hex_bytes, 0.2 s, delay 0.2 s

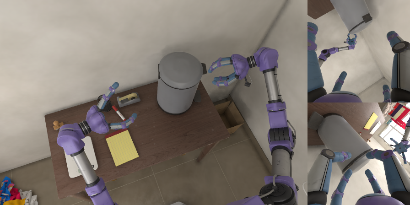R 349 1056 724, -85 53 -5, -53 -85 -1, 69, tips 0 -45 178, 45 0 179, 0 44 178, -45 0 179. L -114 958 482, 81 8 58, -57 25 78, 171, tips 0 116 177, 140 0 161, 0 -75 179, -140 0 161. Camera 1434, 2 89 46, 100 -2 0

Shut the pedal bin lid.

8F47BC6D295E82270AA4E8008008008008008008008008008008008008008017FC8008008001F9800800800800800800800800800800800800
